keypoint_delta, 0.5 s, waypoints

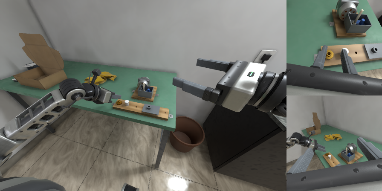R 127 109 238, -66 7 74, 73 -15 67, 110. L -146 315 396, 42 63 66, 84 0 -54, 34. Camera 410, 0 62 78, 100 0 0

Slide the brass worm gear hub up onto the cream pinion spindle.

R500500500500501500500501500 L489524494496503501495503500
